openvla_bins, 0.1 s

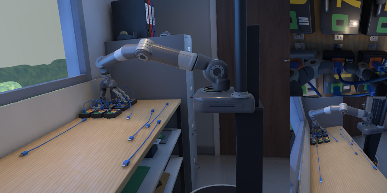R -224 48 1653, 19 96 18, 94 -13 -33, 19, tips 0 -23 157, 30 115 165, 0 20 158, -30 111 167. Base. Camera 378, -9 -98 -19

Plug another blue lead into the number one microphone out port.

128 124 127 128 128 128 76 128 125 129 128 126 129 128 128 128 128 130 126 128 128 128
